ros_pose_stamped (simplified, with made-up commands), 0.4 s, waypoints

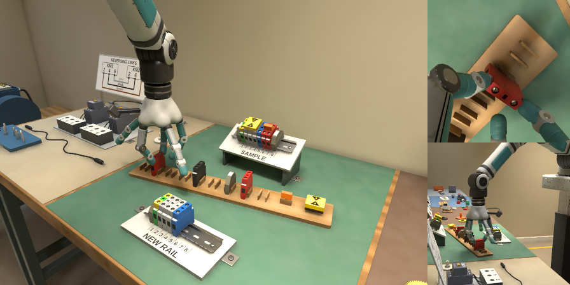R 722 29 909, 1 5 -100, 91 -41 -1, 39, tips 0 -27 147, 113 -36 129, 17 23 147, -16 22 146, -112 -36 129. Camera 144 -244 1220, 89 21 -41, 23 -97 -1
pose: {position: {x: 0.7224, y: 0.0295, z: 0.9086}, orientation: {x: -0.841, y: -0.541, z: -0.018, w: 0.020}}
gripper: {position: 0.0389}
thumb: {thumb_x: 0.0000, thumb_y: -0.0267, thumb_z: 0.1473}
index: {index_x: 0.1126, index_y: -0.0362, index_z: 0.1292}
middle: {middle_x: 0.0170, middle_y: 0.0230, middle_z: 0.1470}
ring: {ring_x: -0.0161, ring_y: 0.0218, ring_z: 0.1464}
little: {little_x: -0.1123, little_y: -0.0363, little_z: 0.1292}

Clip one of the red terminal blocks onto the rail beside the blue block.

pose: {position: {x: 0.7224, y: 0.0294, z: 0.9106}, orientation: {x: -0.842, y: -0.539, z: -0.019, w: 0.022}}
gripper: {position: 0.0334}
thumb: {thumb_x: 0.0000, thumb_y: -0.0237, thumb_z: 0.1453}
index: {index_x: 0.1074, index_y: -0.0353, index_z: 0.1344}
middle: {middle_x: 0.0150, middle_y: 0.0210, middle_z: 0.1450}
ring: {ring_x: -0.0144, ring_y: 0.0201, ring_z: 0.1461}
little: {little_x: -0.1081, little_y: -0.0353, little_z: 0.1325}
